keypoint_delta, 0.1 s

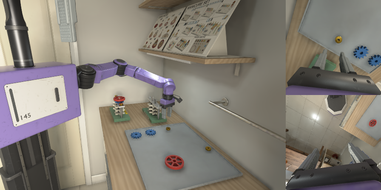R -148 -9 241, 0 100 0, 55 0 84, 94. L 164 477 1038, -1 100 0, -77 0 -64, 41. Base. Camera 572, 0 30 95, 100 -1 0

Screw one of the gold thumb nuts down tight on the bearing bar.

R500500500 L510530468503500499500499502
